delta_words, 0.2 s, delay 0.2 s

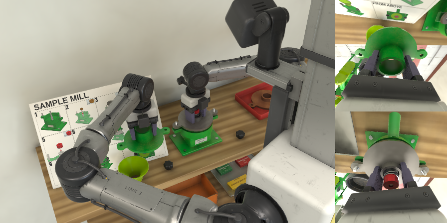R 59 902 1065, 0 100 0, 76 0 65, 44. L -118 823 900, 0 100 0, 96 0 27, 57. Base. Camera 1026, -3 64 77, 100 5 0

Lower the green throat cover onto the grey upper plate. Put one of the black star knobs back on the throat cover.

R down 7 tipaway 0 close 10 L up 1 close 10 B500500500
